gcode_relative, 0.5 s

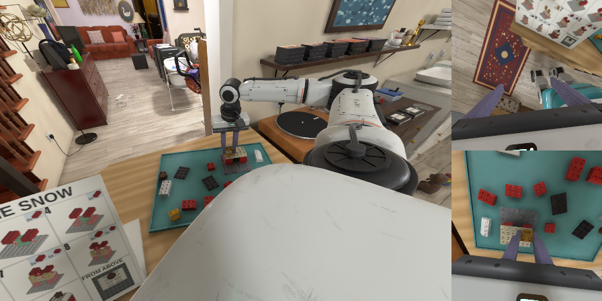R 361 -535 91, 6 -7 -100, 77 64 0, 31. L 269 258 382, 0 0 -100, 0 -100 0, 128. Base. Head -60 40. Camera 112 -74 534, 38 -66 -65, -87 -50 0

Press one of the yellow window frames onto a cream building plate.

T1 G91 G1 X0.3 Y-0.2 Z-9.1 A0.0 B0.0 C0.0 S19.5
